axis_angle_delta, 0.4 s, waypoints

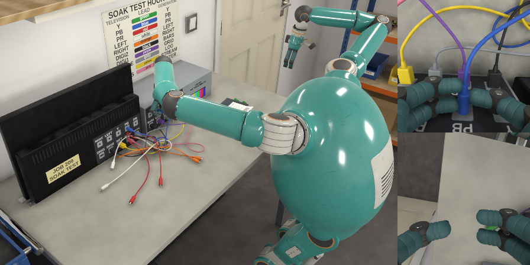R 342 -405 1051, 10 2 -99, -25 97 -1, 26, tips 0 -22 130, 12 21 131, -12 21 130. L 641 114 929, 12 -2 -99, 1 100 -2, 6, tips 0 13 129, 12 -8 130, -12 -12 130. Base. Camera -332 1072 1785, 51 -64 -57, -78 -63 1

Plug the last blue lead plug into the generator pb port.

right position: 0.0 0.0 0.0; gripper: 2.6; thumb: 0.0 0.0 0.0; index: 0.0 0.0 0.0; middle: 0.0 0.0 0.0
left position: 0.4 0.0 0.1; rotation: -0.02 0.91 -0.42 1.7; gripper: 0.0; thumb: 0.0 -1.3 -0.8; index: 0.0 1.1 -0.6; middle: 0.0 1.2 -0.6
